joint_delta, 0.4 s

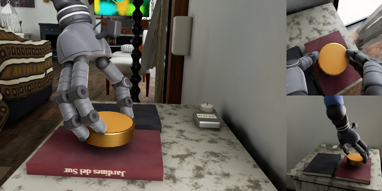R joints 3 125 -44 132 -48 -21 -77, 358 -774 75, 8 -45 -89, -96 -27 5, 85, tips 0 -58 177, 15 44 178, -15 56 178. Torso joints 444. Camera 99 -1130 238, 67 69 -26, 73 -69 4

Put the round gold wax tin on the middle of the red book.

R493491504508495487510485t500515499i500493499m500484499
